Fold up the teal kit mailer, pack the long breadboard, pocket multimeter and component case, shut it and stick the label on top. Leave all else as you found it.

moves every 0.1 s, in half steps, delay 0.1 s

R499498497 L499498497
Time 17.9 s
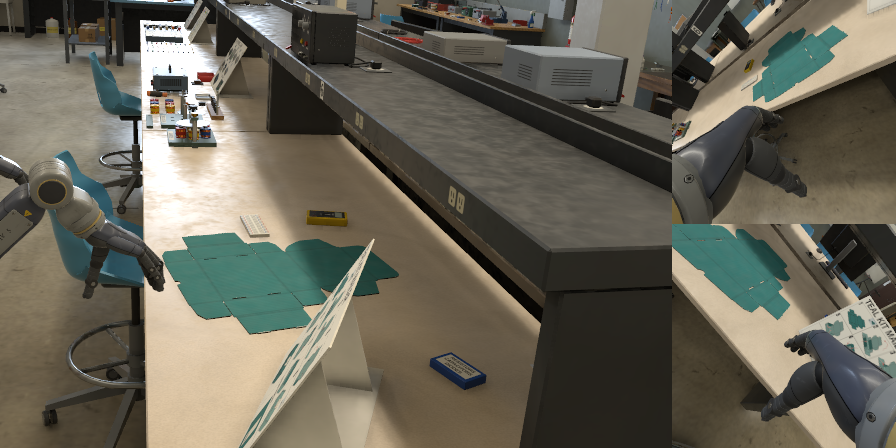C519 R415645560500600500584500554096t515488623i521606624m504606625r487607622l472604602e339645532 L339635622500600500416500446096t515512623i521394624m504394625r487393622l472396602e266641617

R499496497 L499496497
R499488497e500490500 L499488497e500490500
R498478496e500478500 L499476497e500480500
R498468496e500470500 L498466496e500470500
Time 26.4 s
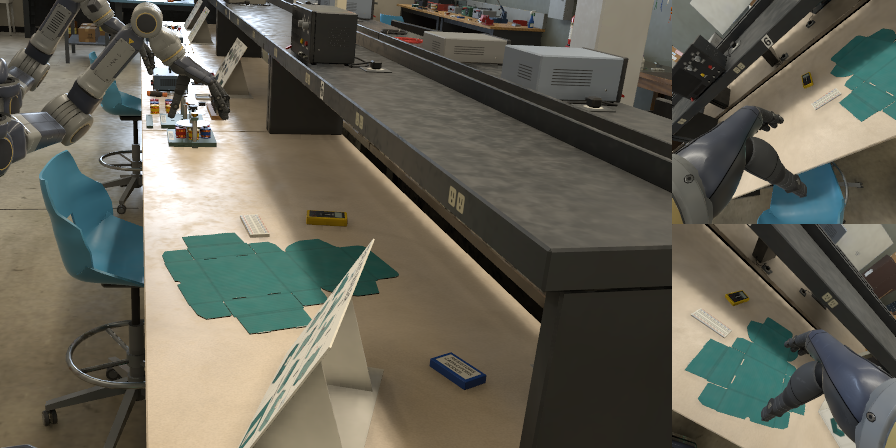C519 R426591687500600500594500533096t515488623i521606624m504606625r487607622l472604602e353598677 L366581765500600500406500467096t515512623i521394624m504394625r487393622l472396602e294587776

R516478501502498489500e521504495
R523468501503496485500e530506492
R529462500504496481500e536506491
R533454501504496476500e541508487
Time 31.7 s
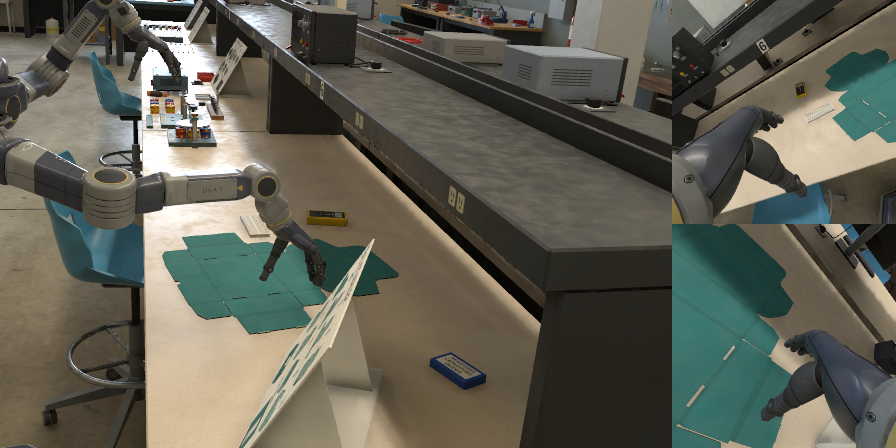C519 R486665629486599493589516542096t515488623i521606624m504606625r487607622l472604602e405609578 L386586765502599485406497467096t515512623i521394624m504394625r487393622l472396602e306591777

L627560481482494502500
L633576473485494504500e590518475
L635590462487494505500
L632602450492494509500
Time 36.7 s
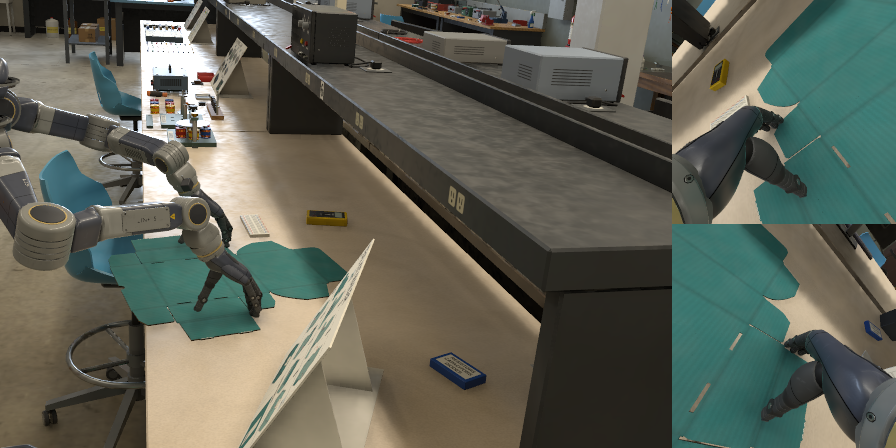C519 R451680616487599495593514535096t515488623i521606624m504604626r487607622l472604602e385619551 L425679711487599494407485466096t515512623i521394624m505395626r487393622l472396602e348623755

R414500477m501500500e447502464 L473502494m499500499
R430502481e454504471 L479500495m500499499
R451502486m501500500 L477500494
R468500490m500499500 L473500494m500499500
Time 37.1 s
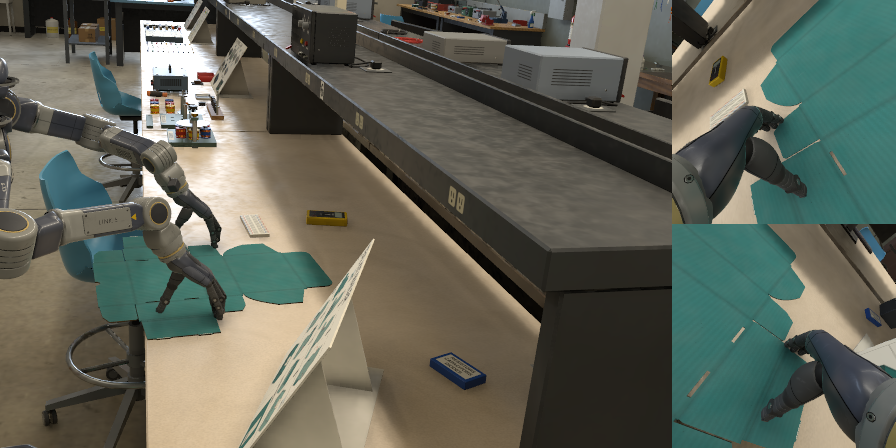C519 R434680612486599495593515534096t515488623i521606624m504606626r487607622l472604602e372620541 L419679709486599495407485467096t515512623i521394624m504395625r487393622l472396602e344624758

R483496496 L481496496
R496490499 L493490500
R506462502m500499500 L504462501
R509432504m500501500 L508432503e515464503
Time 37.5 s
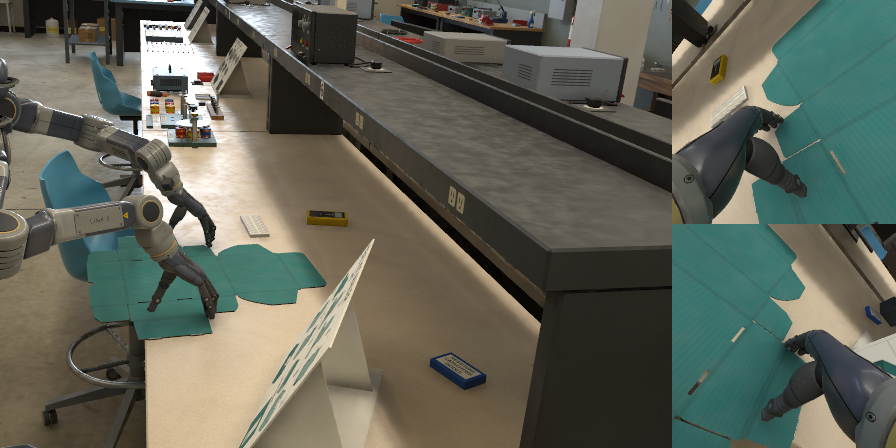C519 R431678611485599495593516534096t515488623i521606624m504605626r487607622l472604602e369619540 L416678708485599495407484467096t515512623i521394624m504394625r487393622l472396602e343625759

R505444503500500500500 L505444503
R499476502 L501476503
L497496501
hold
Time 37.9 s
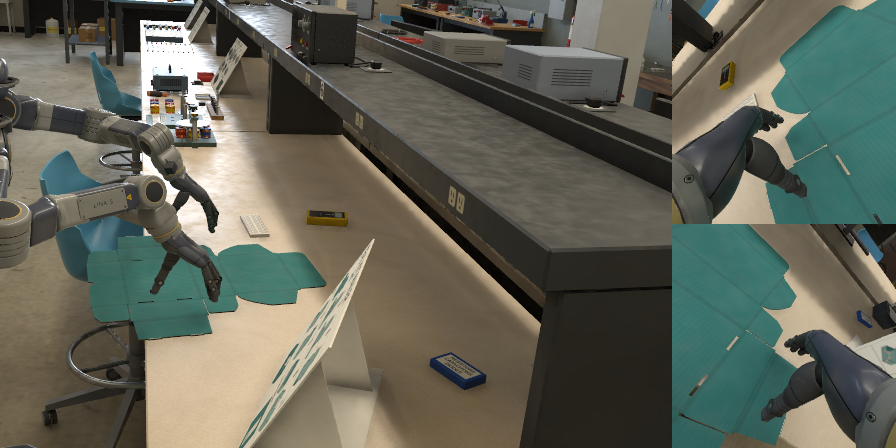C519 R433669611485599495593516533096t515488623i521606624m504606625r487607622l472604602e371614539 L418669708485599495407484467096t515512623i521394624m504394625r487393622l472396602e345619759

hold
hold
R499500502
L500500500
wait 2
L497500501
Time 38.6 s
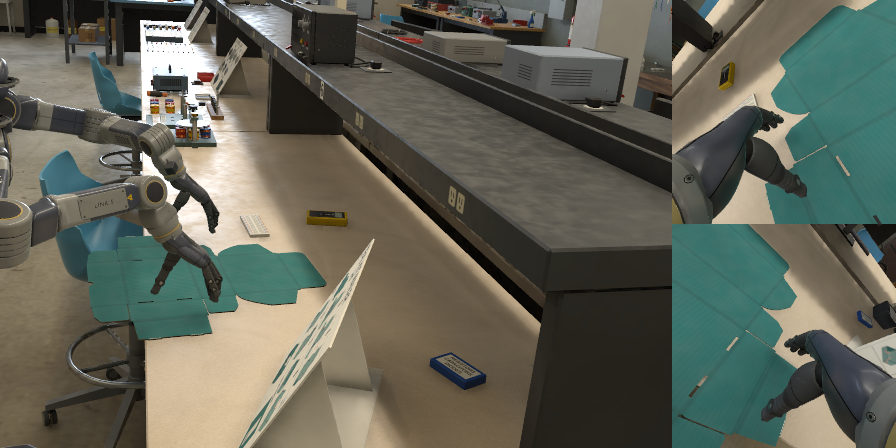C519 R433669611485599495593516534096t515488623i521606624m504606625r487607622l472604602e372614540 L418669708485599495407484467096t515512623i521394624m504394625r487393622l472396602e345619759

hold
B497500500
B488499499
B478499498
B475499498
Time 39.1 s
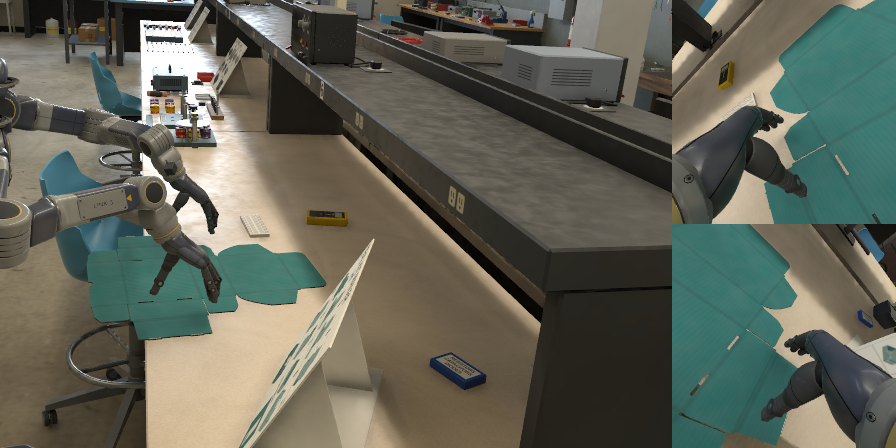C519 R432669611485599494593516533096t515488623i521606624m504606625r487607622l472604602e370614539 L417670708485599495407484467096t515512623i521394624m504394625r487393622l472396602e343620758

B482499499
hold
hold
hold
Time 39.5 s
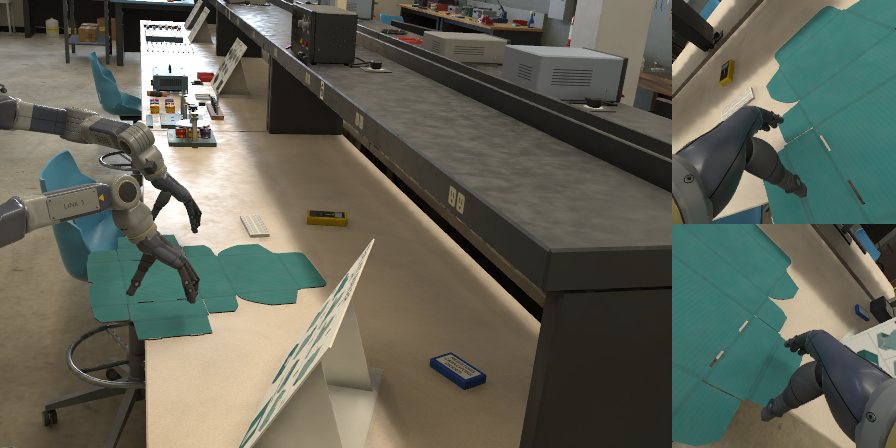C519 R422668606486599495593515533096t515488623i521606624m504606625r487607622l472604602e362614535 L407668703486599495407485467096t515512623i521394624m504394625r487393622l472396602e337620755

hold
hold
hold
hold
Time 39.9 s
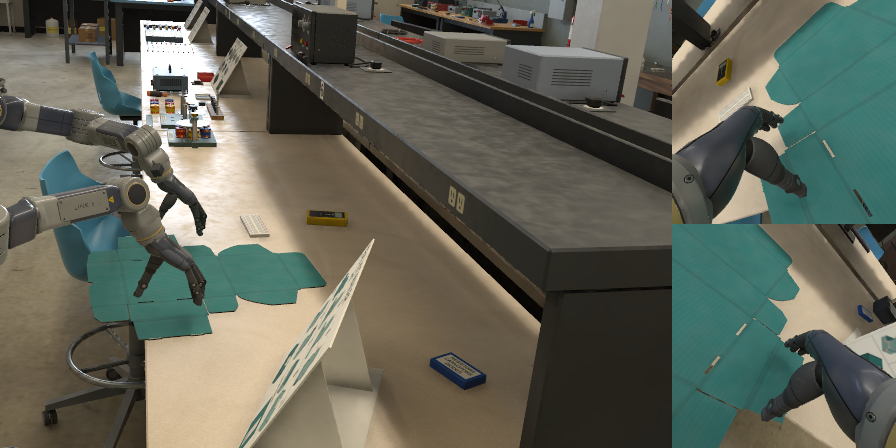C519 R425669608485599495593516533096t515488623i521606624m504606625r487607622l472604602e363614536 L410669704485599495407484467096t515512623i521394624m504394625r487393622l472396602e337620755

hold
hold
hold
Lt507496501i500497499m500499500
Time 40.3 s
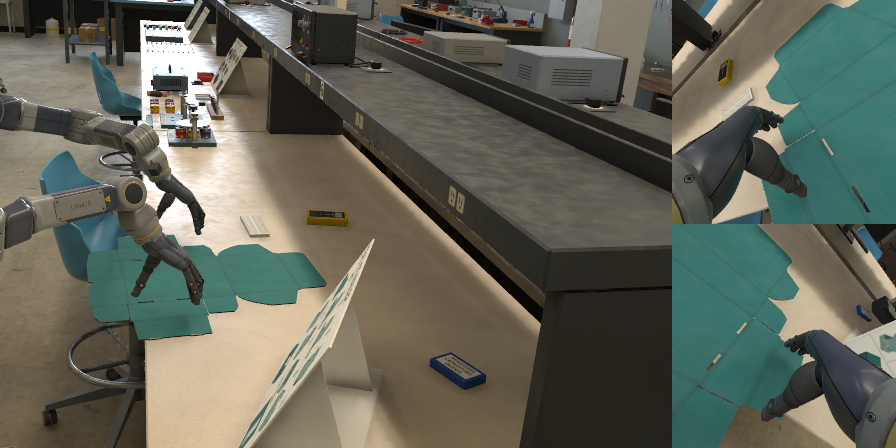C519 R424669607485599495593516533096t515488623i521606624m504606625r487607622l472604602e363614536 L410669704485599495407484467096t515512623i521394624m504394625r487393622l472396602e337620755

Lt537473501i501488494m500490499r500496499
Lt558443487i504472483m500476494r498487495l497496497
Lt551418467i505468476m500463484r496472485l494491493
Lt512412453i504476481m500470484r496469480l490484486
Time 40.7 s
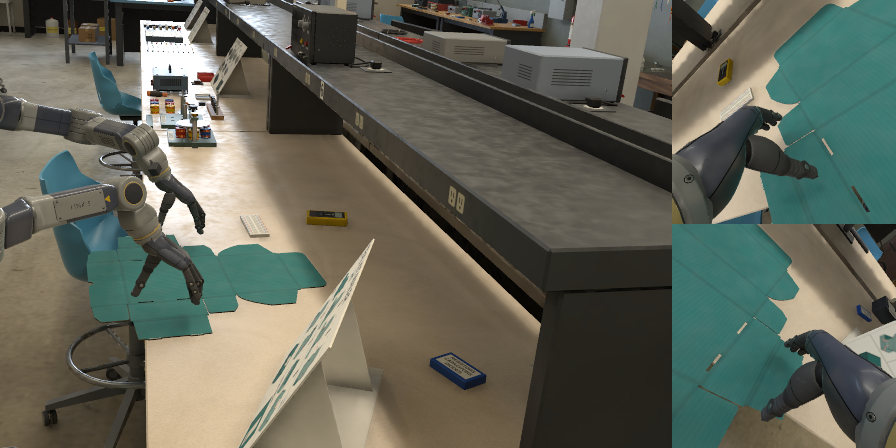C519 R424669607485599495593516533096t515488623i521606624m504606625r487607622l472604602e362614536 L409669704485599495407484467091t551489624i522383619m504383624r487388620l471395602e337620755

Lt483435462i502488488m500482488r497478484l491484485
Lm501491492r498489489l493487486
Lt486487492m501493494r499496495l497495493
Rt504499500 Lt494496498i501496495m500495495
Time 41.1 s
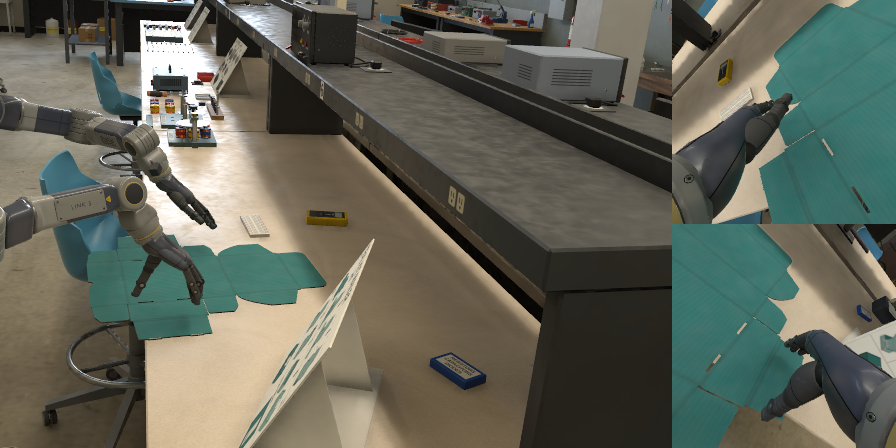C519 R424669607485599495593516533096t515488623i521606624m504606625r487607622l472604602e362614536 L410669704485599495407484467028t561400576i526362603m504352607r483358600l462380589e337620755

Rt518487494 Lm500497497l499498497
Rt518481491
Rt516482490 Li501496495
Rt515490492
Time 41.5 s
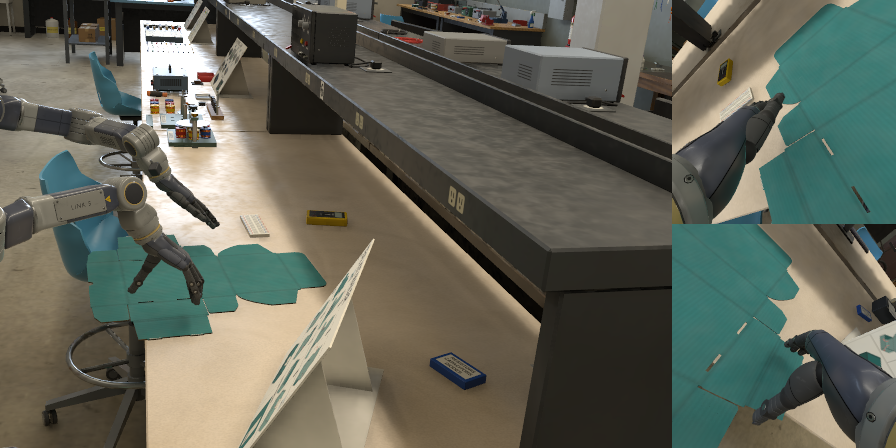C519 R424669607485599495593516533096t529478619i521606624m504606625r487607622l472604602e362614536 L410669704485599495407484467027t555396574i526361602m504347602r482356598l461380589e337620755

Rt517492491
Rt517495492
Rt517497492 Li500497496
Rt517500492
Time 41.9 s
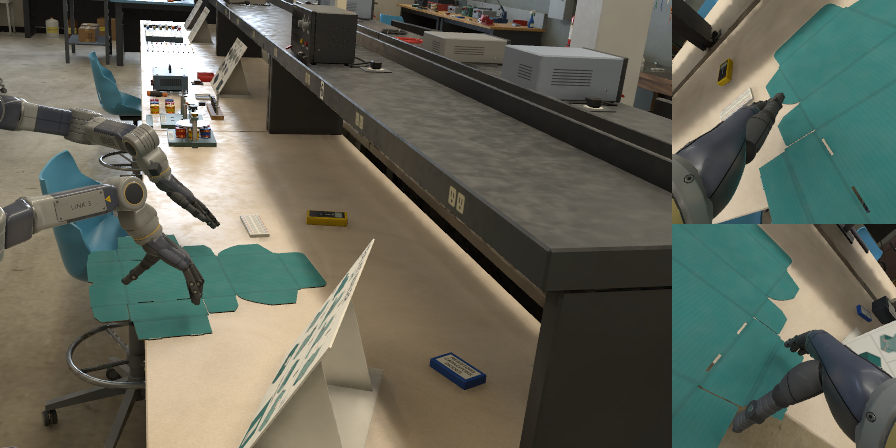C519 R424669607485599495593516533096t550469610i521606624m504606625r487607622l472604602e362614536 L410669704485599495407484467028t555396574i527360601m504346602r482356598l461380589e337620755

Rt517500491
Rt515500491
Rt514501491
Rt515502489
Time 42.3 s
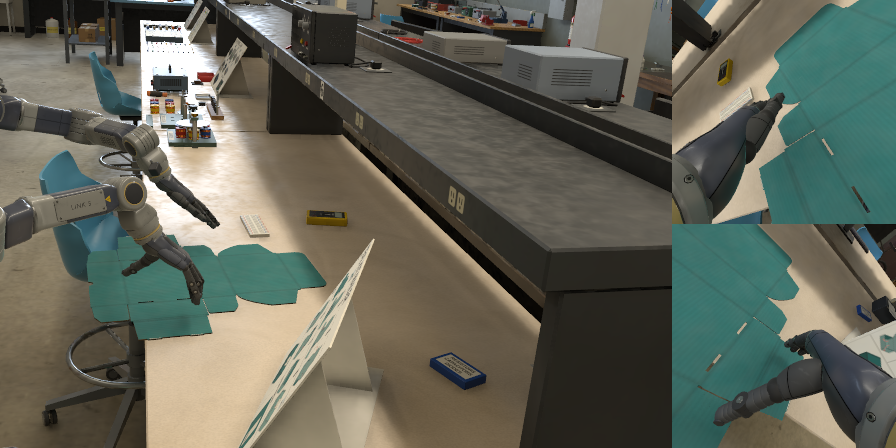C519 R424669607485599495593516533096t571471601i521606624m504606625r487607622l472604602e362614536 L410669704485599495407484467028t555396574i526360601m504346602r482356598l461380589e337620755

R497498501t515503488
R487500508501498498500t514503488 L494502508499506497500
R472504522502496497500t512504489 L488506521498518496500
R453508540501492496500t510504489 L482510534499526494500
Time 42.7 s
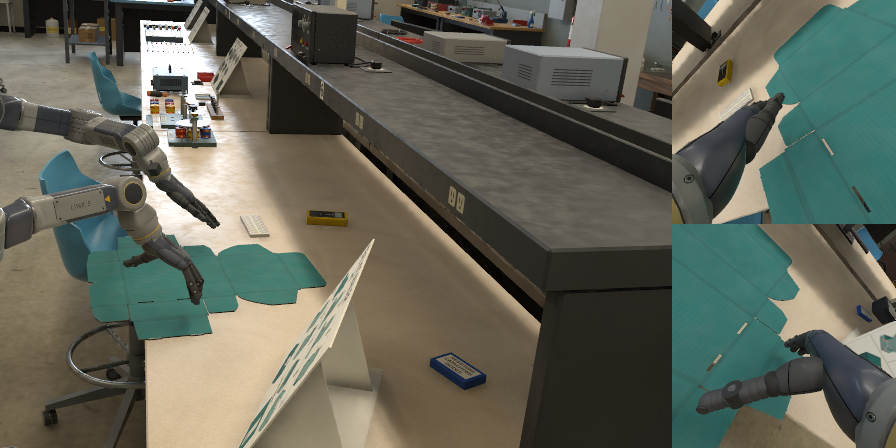C519 R423669608485599495593515534096t589475588i521606624m504606625r487607622l472604602e362615536 L410669705486599495406485469028t555396574i526360601m504346602r482356598l461380589e336620756

R438510555502490494500t511504487 L479514541497532493500
R426512565503488492500t509504490e508522513 L481514542497534493500
R418514570503488492500t507503492e513526516 L483514539497532493500
R417516571505486493500t508505487e517534524 L488512535497530493500
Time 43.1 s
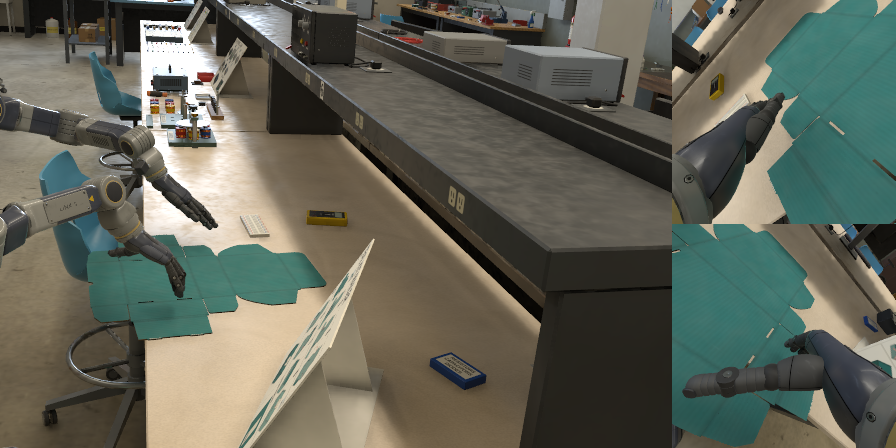C519 R411672619490599496591511540096t603482574i521606624m504606625r487607622l472604602e362619537 L406672713489599497401489492028t555396574i526360601m504346602r482356598l461380589e324623762

R417516571505486493500t508503484e523542530 L492512533499528494500
R416516573505486493500t507502484e530546540 L492514536499528494500
R417516571505486493500t505503488 L492514536497532493500
R428512562503488492500t505505486 L494514540497534493500e467502509
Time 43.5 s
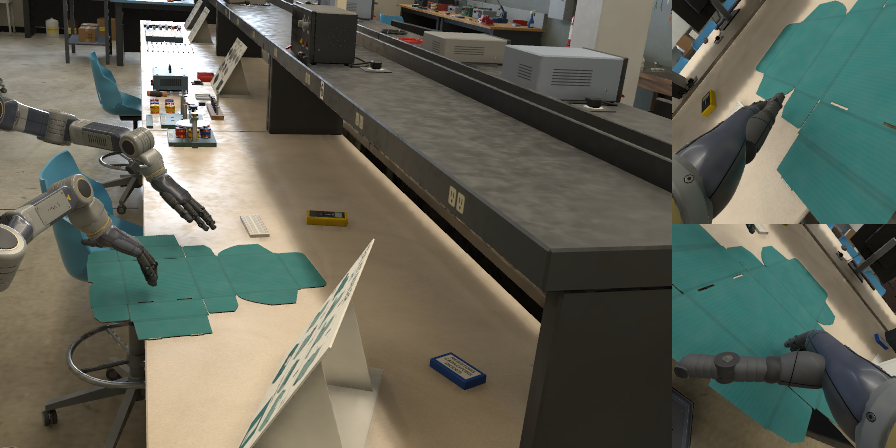C519 R393675635496600498587504550096t613488559i521606624m504606625r487607622l472604602e367628543 L404675720493600497401493514028t555396574i526360601m504346602r482356598l461380589e314624766

R444510546502490494500t505506486 L497516544498536492500
R466506528t504506488 L499516543498536492500
R485502511t503506489 L501516542498536492500
Rt503506489 L504516539498538492500
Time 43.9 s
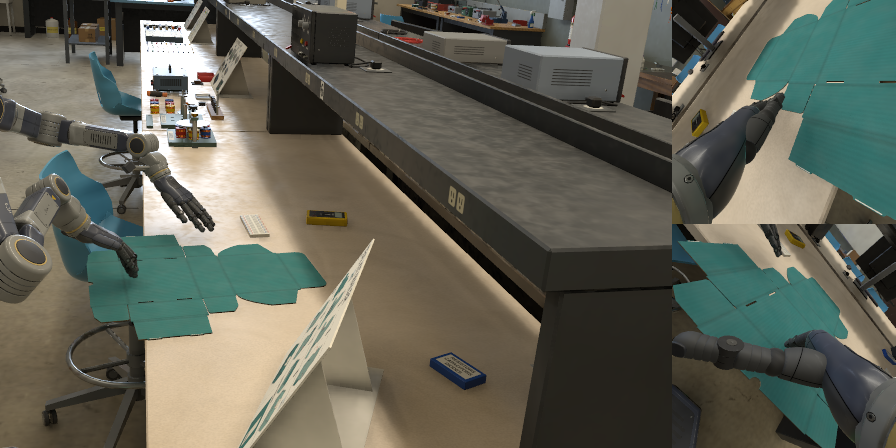C519 R381677645500600500583500556096t619495543i521606624m504606625r487607622l472604602e372636553 L404679730498600497408499540028t555396574i526360601m504346602r482356598l461380589e308626767

L507516539497538493500
L508518537497538493500
L509516536498538492500
L512514532500534493500
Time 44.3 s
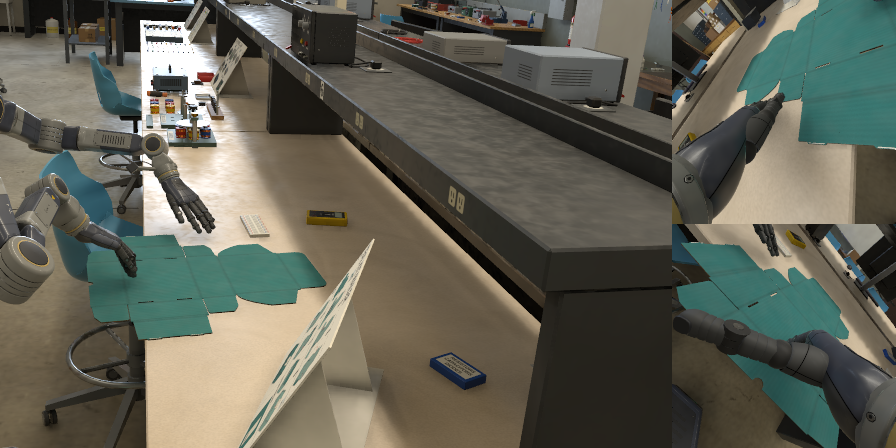C519 R381678646500600500583500556088t623503533i521606624m504606625r487607622l471603603e372637553 L406683739502600494423505564028t555396574i526360601m504346602r482356598l461380589e310631764

L511512527502530494500
L505508518501520496500
hold
hold
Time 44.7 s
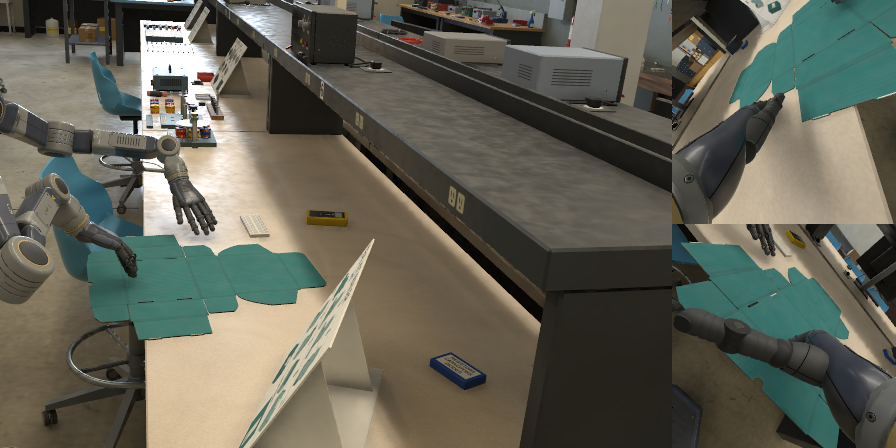C519 R381678646500600500583500556088t623503533i521606624m504606625r487607622l471603603e372637553 L408686745505600493439509579028t555396574i526360601m504346602r482356598l461380589e316631762

L498498499
hold
R498504499 L501504496498500499500
R499512497500498500500 L500510493497500498500e502504497
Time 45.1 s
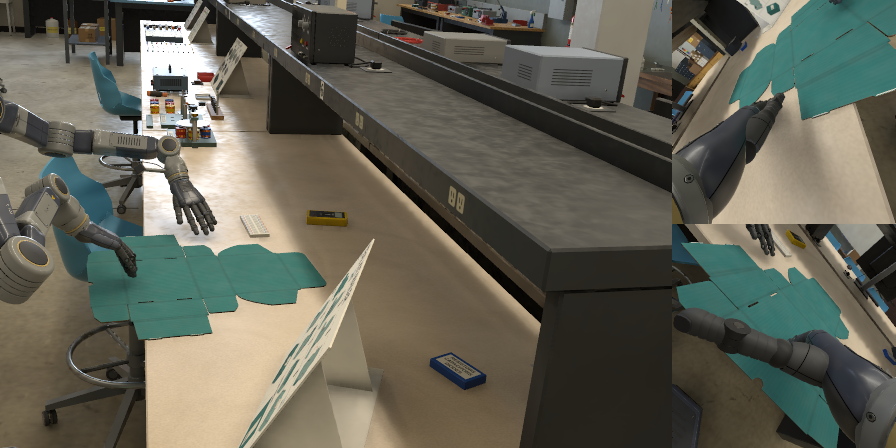C519 R381678646500600500583500556088t623503533i521606624m504606625r487607622l471603603e372637553 L408686745505600493440509579028t555396574i526360601m504346602r482356598l461380589e316631762

R499520497 L501516488495498497500e501508496
R498526499 L500522486495498494500
R498524499 L501520484495498494500
R497518498502500501500m500501500 L504514488495500497500
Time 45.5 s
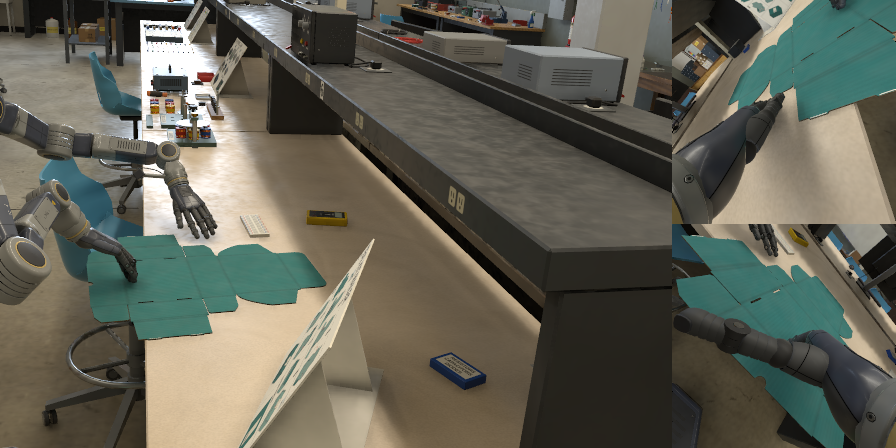C519 R381681646500600500582500557088t623503533i521606624m504606625r487607622l471603603e370637552 L409689742508599490439513578028t555396574i526360601m504346602r482356598l461380589e316634761

R499514497m500501500 L520512478493506495500
L542516456487514491500
Rm500500501 L555514438485518490500
L554510428490518493500
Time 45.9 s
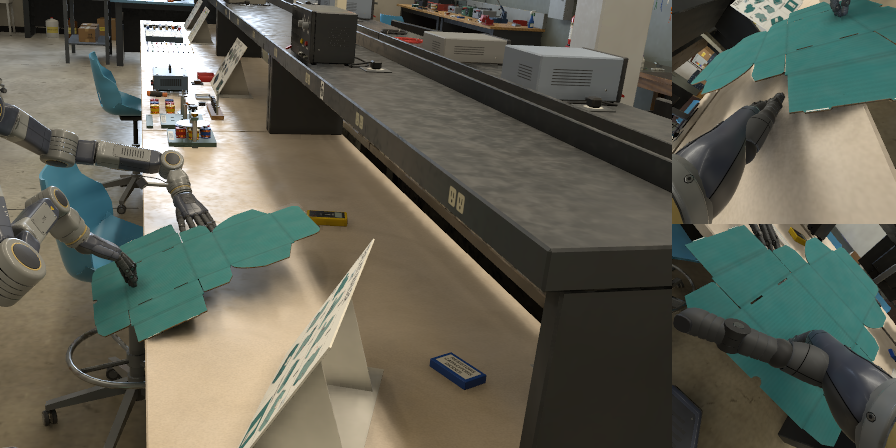C519 R381684645501600501582499557088t623503533i521606624m504607625r487607622l471603603e369637551 L414693737512598482444521580028t555396574i526360601m504346602r482356598l461380589e321637756

Rm500500501 L547506421493516495500e568492457
Rm501500501 L545504417495514497500i500497496e566488453
L542502417498514496500i500497495e563488447
Rm501499500 L537502421497512498500e559488443
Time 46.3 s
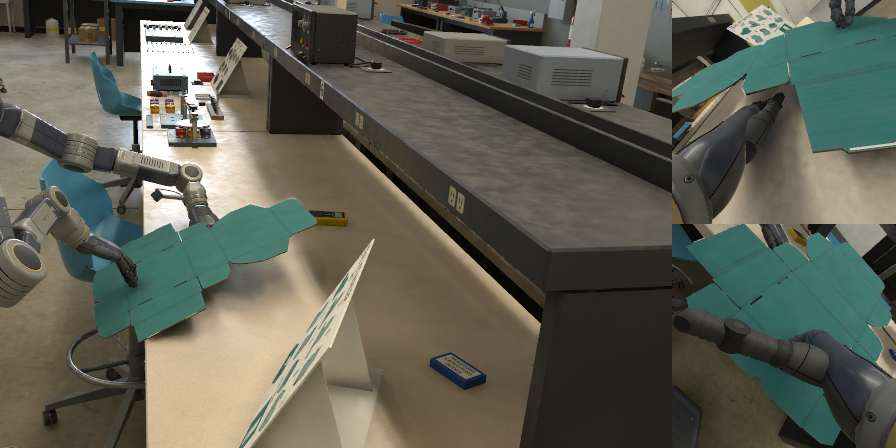C519 R381684645501600501582499557088t623503533i521606624m504607626r487607622l471603603e369637551 L425695720513596474455529585028t555396574i526359600m504346602r482356598l461380589e337636746

Rm501499499 L528500442498508499500i501497495
L518500464499506497500i500500499
R499488502m499499499 L507500483
R501468503 L500498493i500499498
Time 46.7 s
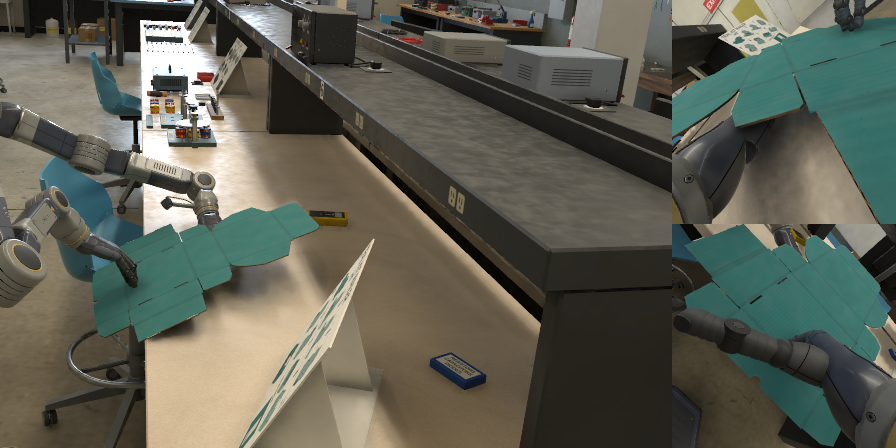C519 R381684645501600501582499557088t623503533i521606624m505606625r487607622l471603603e369637551 L432695706512595472462531587028t555396574i526359600m504346602r482356598l461380588e347634736

R513460509 L497498498500500500500i501497497
R529464518m500501501 Li501497496
R551474528e538486529 Li501497496
R572486537e544484535 Li500496495
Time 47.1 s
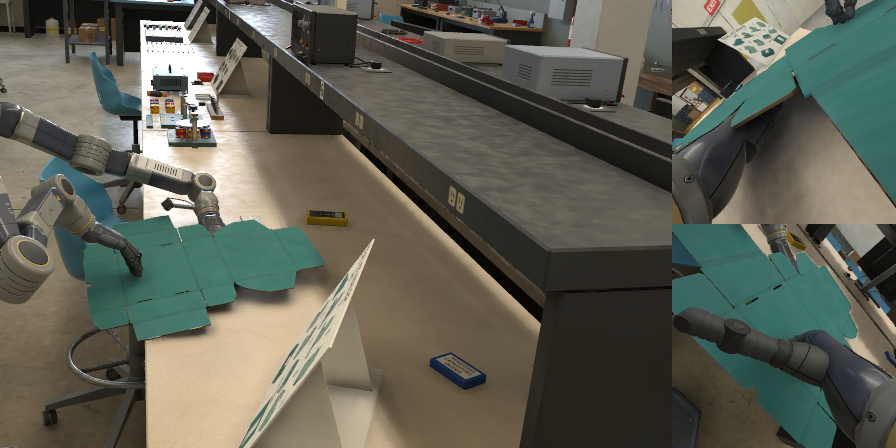C519 R385677647500600501582500557088t623503533i521606624m504606625r487607622l471603603e373636554 L433695706512595471463531587029t555396574i527359600m504346602r482356598l461380588e347634736

R562500533 L497498501i500497496
R530512516 Li500500499
R506530502 Li500500499
R497550498
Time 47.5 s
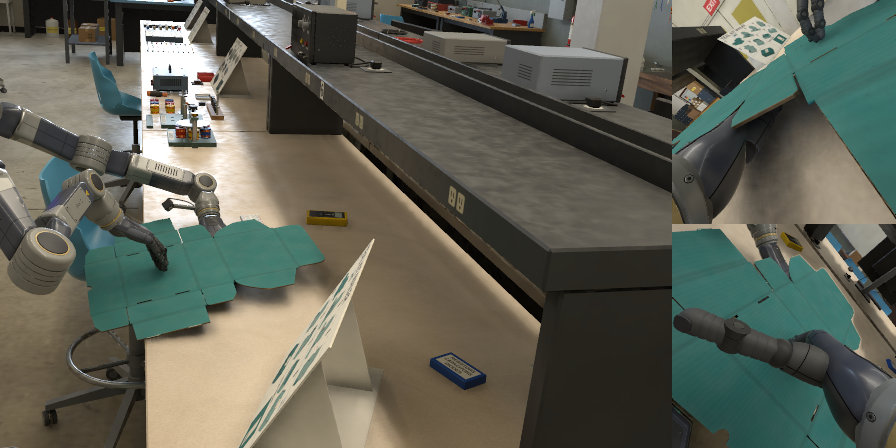C519 R397676654499600500582500557088t623503533i521606624m504606625r487607622l471603603e379635560 L433696706512595472462531587029t555396574i526358599m504346602r482356598l461379588e347634736

R497556498 Li500497496
R497556498m500498502 Li501497496
R497552498m502496504 Li502498496
Rm503493505 Li502498496
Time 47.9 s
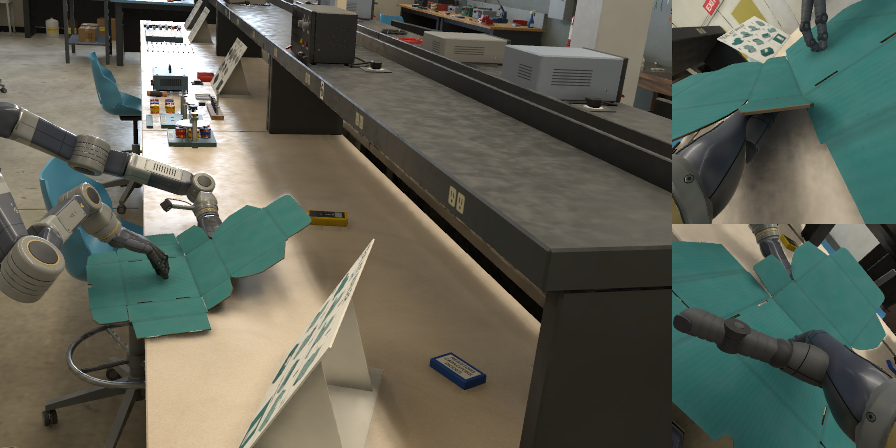C519 R397683654505600503582494557089t623503533i521606624m503608623r487607622l471603603e375639558 L432696706513595472462531587030t554397577i525358599m504346602r482356598l461379588e347634736

R496540495m504493505 Lt502499497i502498496
Rm504493505 Lt502499496i502498496
Rm504493505 Li501498495
Rm504493505 L506480499t503498496i501498495
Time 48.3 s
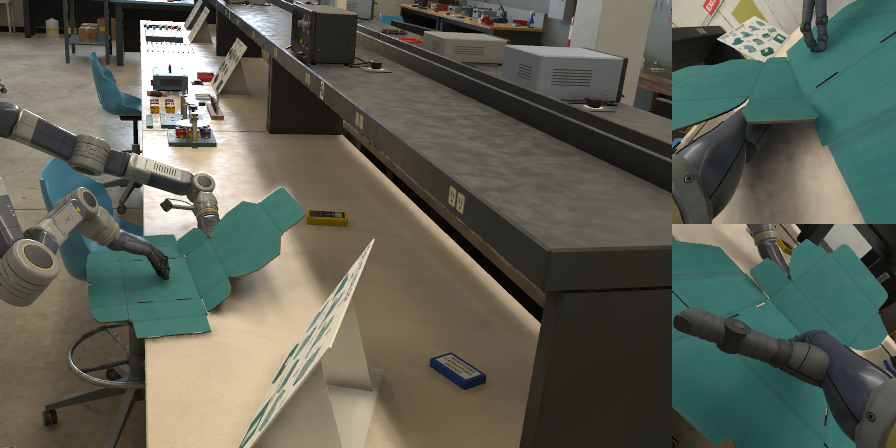C519 R397683654508600505582491556088t623503533i521606624m504607623r487607622l471603603e373640558 L432696706513595472462531587030t554397577i527357598m504346602r482356598l460379588e347634735

Rm504493505 L512460501t501498496
Ri500501500m503493505 L504446498t502498495i500500501
Rm502493505 L483450493t503499496i499500502
L462462488t507500495i499501503
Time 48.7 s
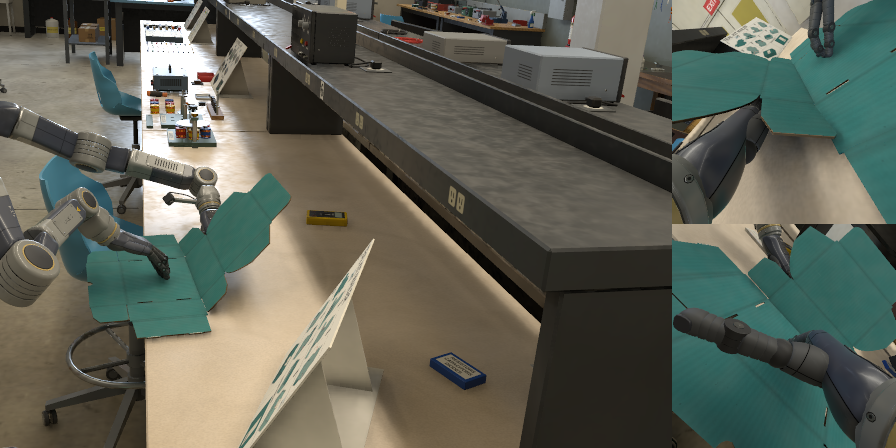C519 R398683654508600505582490556088t623503533i521606624m505606624r487607622l471603603e373640558 L434690706513595473462530588030t552395575i528355594m505346602r482356598l460379588e347632737

Rm500493505 L448474484t502499496e444516549
Ri500501500 L443488480t506501497e444518542
Rm500493505 L443502480t509502498
L448516481t511503499
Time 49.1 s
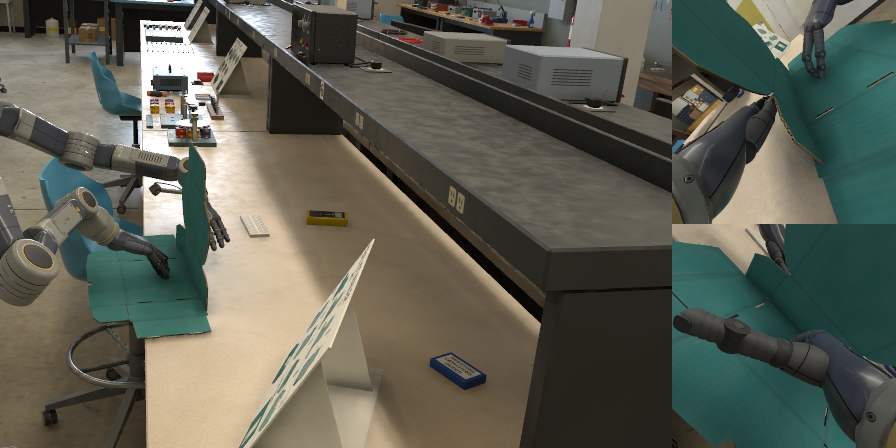C519 R397683654508600505582490556088t623503533i521605624m504606624r487607622l471603603e373640558 L424684703513595472462530587027t549393572i527356597m505346602r482356598l460379588e336635747

L449528482t513504499
Rm502493505 L460530484t513505501
Rm503492505 L481518492t512506501
Rm503491504 L508500503t512505501
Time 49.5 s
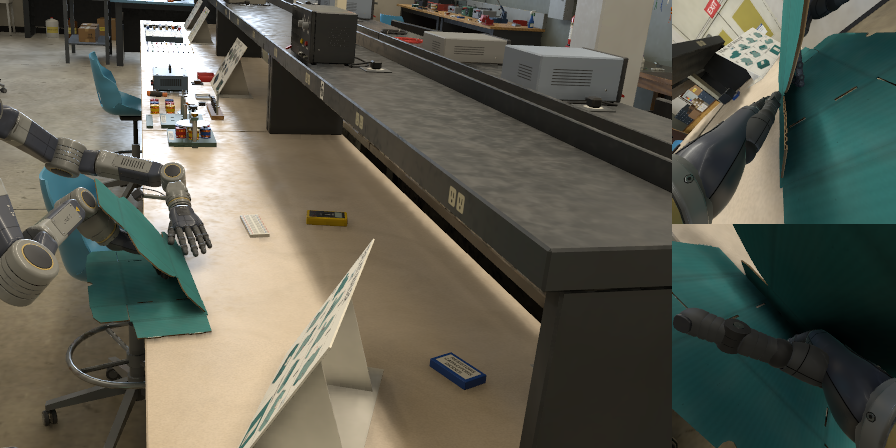C519 R397683654508600506582490556089t623503533i521606624m503608625r487607622l471603603e373640558 L414688699513595471461531587027t552393571i527356597m505346602r482356598l460379588e327641750

Rm504489504 L534486511t513506502
Rm504487504 L557486527503502499500t509505502e552464487
Rm503486503 L570496543504500501500t506504502l500498497
Rm502485503 L561514559511496502500t503503503
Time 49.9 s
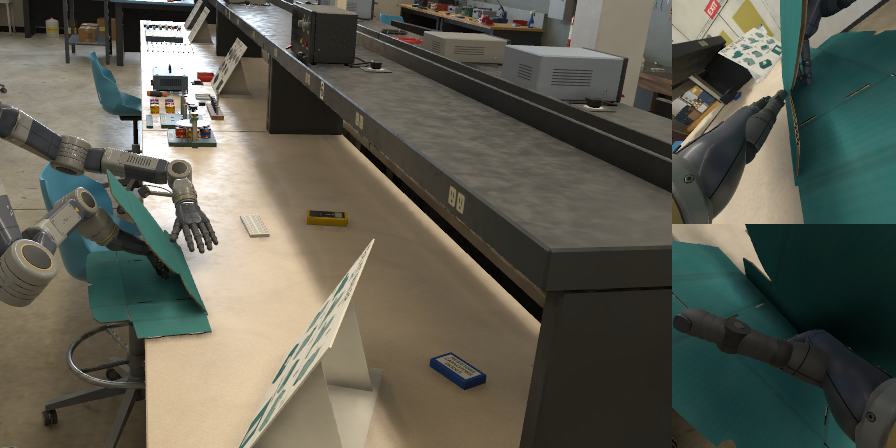C519 R397683654509599506582490556090t623503533i521606624m505609625r487607622l471603603e373640558 L420686702512595472462531587032t563398572i527356597m505346602r482356598l460379587e333637748

Rm502484503 L543532571514492505500
Rm501486503 L515532583514488505500t500501502
Rm500489504 L485518592511486505500t492497500
Rm499492505 L468508592508488503500t491496500e462496542
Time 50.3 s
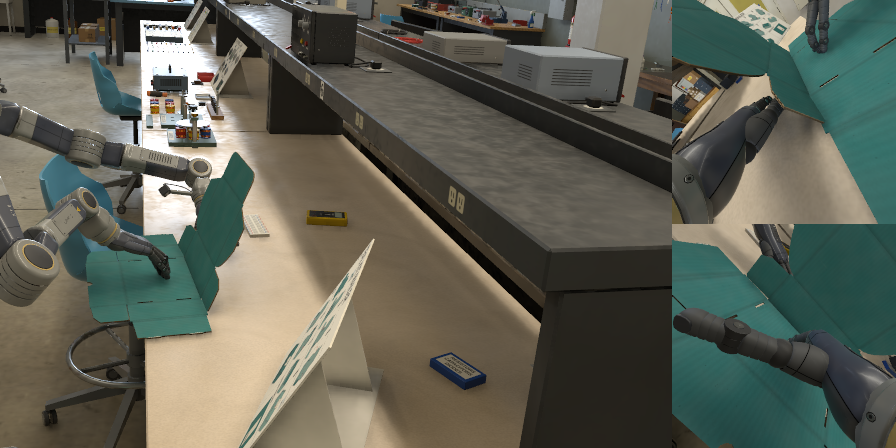C519 R398683654508600506582490556089t623503533i521606624m505607624r487607622l471603603e373640558 L429691717510597480456522587035t565401575i527356597m505346602r482356598l461379588e342632744

Rm499493505 L464504580506490502500t493496499
L475504553503494502500
Rm501493505 L491504520
Rm503493505 L502502504
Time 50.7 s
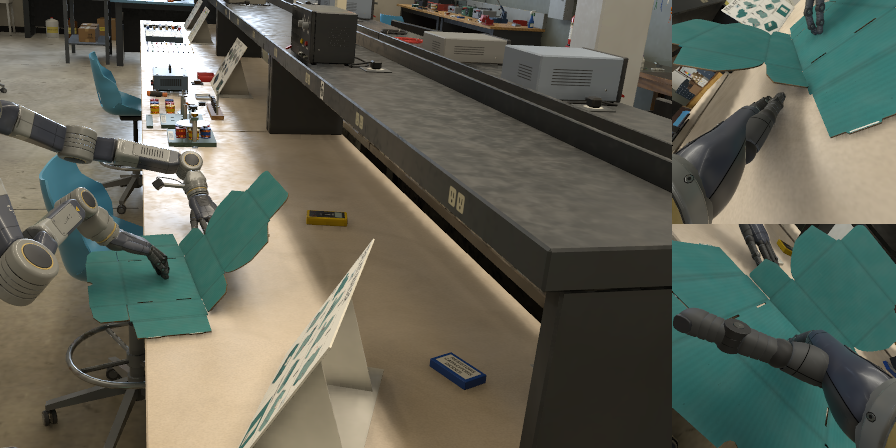C519 R397683654508600505582490556090t622503533i521606624m503609624r487607622l471603603e373640558 L422692734510598485450518585030t557396574i527356597m505346602r482356598l461379588e335631751

Rm504493505
Rm504492505
Rm504490504
Rm504489504
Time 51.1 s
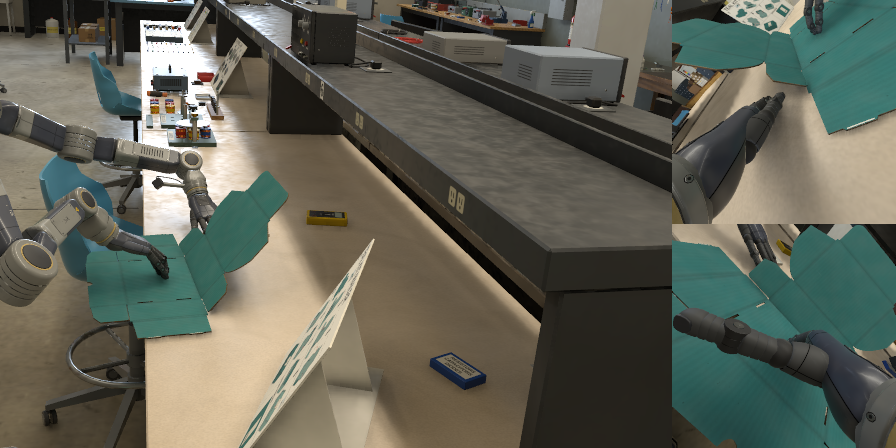C519 R397683654508600505582490556090t622503533i521606624m504609625r487607622l471603603e373640558 L422692734509598485450517585030t556396574i527356597m505346602r482356598l461379588e335631751

Rm503487504 L506504502
Rm502486503 L507504500
Rm501486503 L504504501
hold
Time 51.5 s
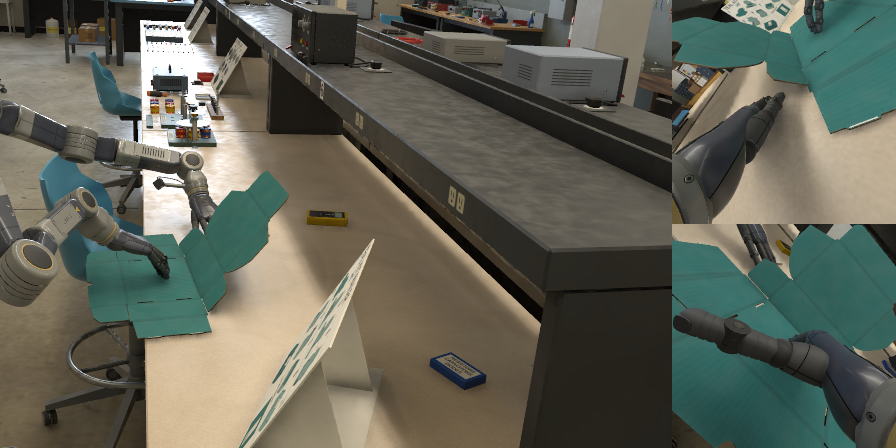C519 R398683654508599505582490556089t622503533i521606624m505608624r487607622l471603603e373640558 L423692734509598485450517585030t556396574i527356597m505346602r482356598l461379588e336631750

Rm500488504
Rm500490504
Rm500492505 L482494490502498501500
Rm500493505 L458482476505498503500
L438476477505498503500e421510545
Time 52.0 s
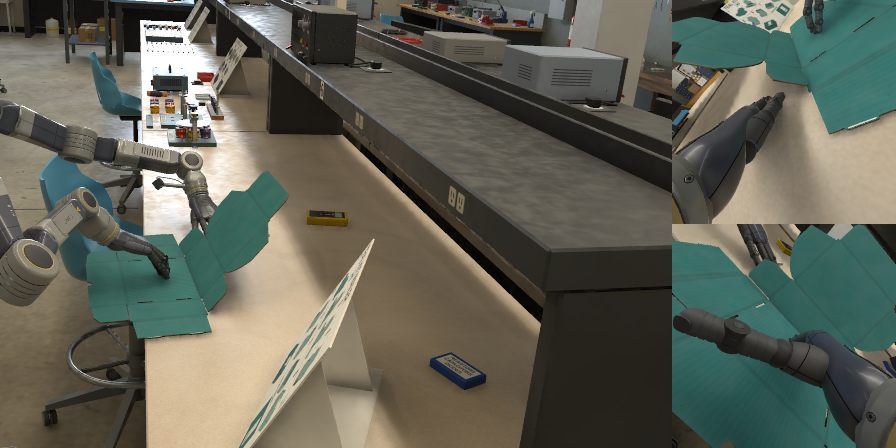C519 R398683654508600505582490556089t622503533i521606624m504607624r487607622l471603603e373640558 L421692733509599486449517584030t556396574i527356597m505346602r482356598l461379588e333632752

Rm501493505 L430474486e417504543
Rm502492505 L428470482502494504500
Rm503491505 L431462470504488505500i500499499
Rm504490504 L439454455507482507500i501499499
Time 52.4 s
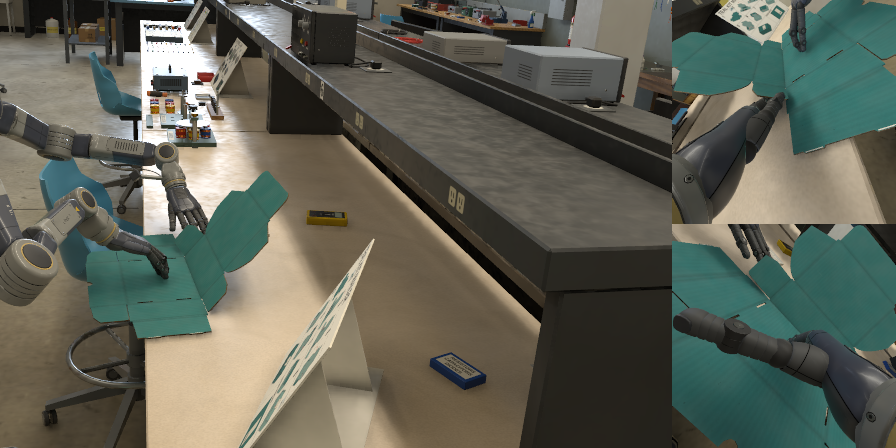C519 R397683654508600505582490556090t622503533i521606624m503609625r487607622l471603603e373640558 L406685729507599489446513583030t556396574i526356597m505346602r482356598l461379588e316633761

Rm505488504 L448452442510476510500i501499498e454468529
Rm505487504 L464458429510470510500i502499498e484458523
Rm504486503 L482468420509468511500i502500499e517458514
Rm503485503 L498480418506466512500
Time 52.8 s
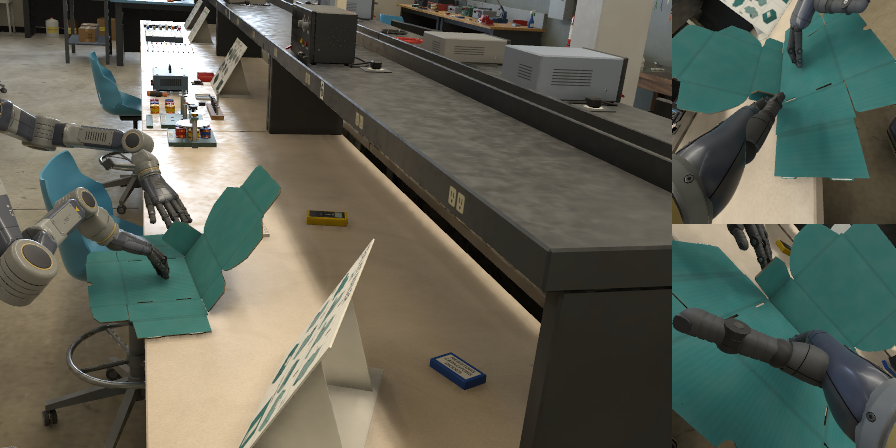C519 R397683654508600505582490556090t622503533i521606624m505608625r487607622l471603603e373640558 L394675717503600498431503572030t556396574i526357597m505346602r482356598l461379588e305628767

Rm502485503 L507490422505464511500
Rm500486503 L520502429506464509500
Rm499489504 L529512433504466508500
Rm499491504 L525512454501478506500i499500500
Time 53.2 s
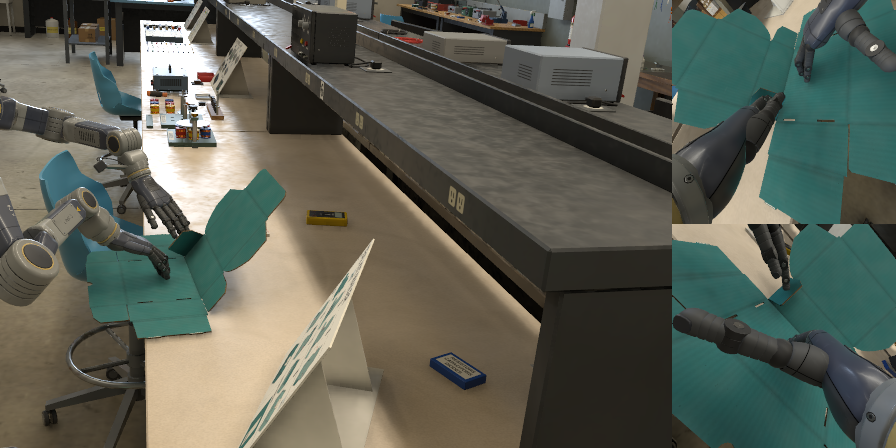C519 R398683654508600505582490556089t622503533i521606624m505607624r487607622l471603603e373640558 L395673701495600504415494552029t556396574i527357596m504347603r482356598l461379588e318623765

Rm499493505 L512506482501492503500
L492486497500504500500m501499499e501484506
L474464502500514500500
Rm501493505 L465456512500524500500
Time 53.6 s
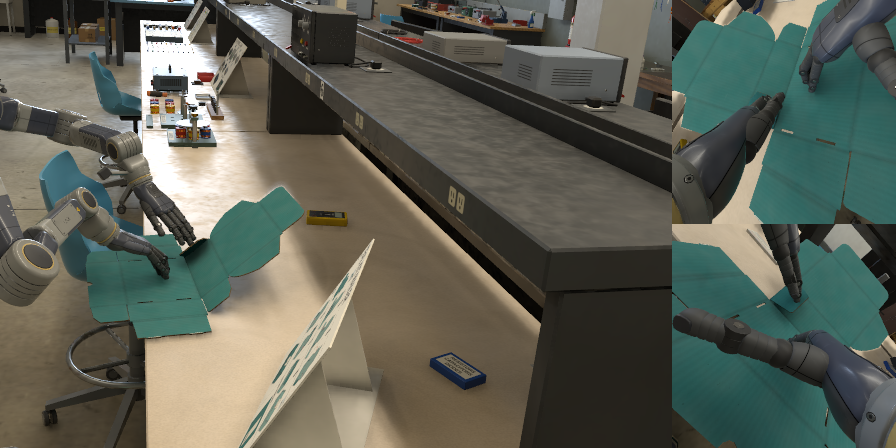C519 R397683654508600505582490556090t622503533i521606624m503609624r487607622l471603603e373640558 L397673695493600504411492544030t556396574i527357596m504346602r482356598l461379588e325622762

Rm503493505 L463460523498532499500m501499499
Rm504492505 L464470538495534497500m500501500
Rm505491505 L464482553492534494500
Rm504489504 L467490555488532492500m499501501
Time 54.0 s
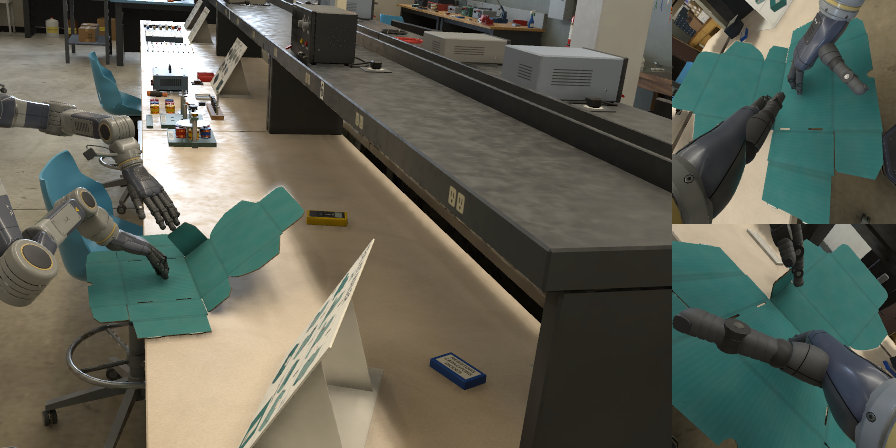C519 R397683654508600505582490556090t622503533i521606624m504610625r487607622l471603603e373640558 L388664699496600504422494562030t556396574i526357596m505346601r482356598l461379588e315618768

Rm503488504 L472496548490528490500l499498497
Rm503486503 L485498533495518494500
Rm502485503 L497500515e483500503
L503502502499500502500e499494502
